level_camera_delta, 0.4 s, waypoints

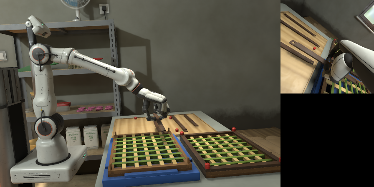R 78 311 1133, 11 99 1, 99 -11 6, 4, tips 25 48 155, 26 83 157, 9 64 89, -14 61 79, -31 59 72. Base. Camera 1171, -1 14 99, 100 6 0

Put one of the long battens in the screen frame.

R539502357500500494496t501507497i501494497m500500501r500500500l501500501 B500500500
